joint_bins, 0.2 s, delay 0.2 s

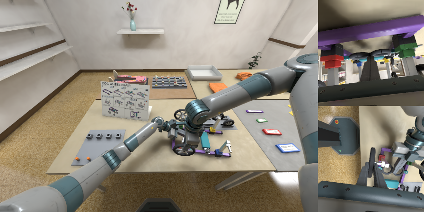R joints 102 33 -117 138 -97 69 21, 400 -140 177, 0 0 -100, 99 -12 0, 16. L joints 34 5 -51 78 -100 59 -62, 540 -218 43, -11 -88 -46, 99 -13 0, 0. Torso joints 805. Base. Head 0 43. Camera 137 -1 710, 73 0 -68, 0 -100 0

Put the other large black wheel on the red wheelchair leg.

128 128 128 128 128 128 128 1 128 128 128 128 128 128 128 10 128 128 128 128 128 128
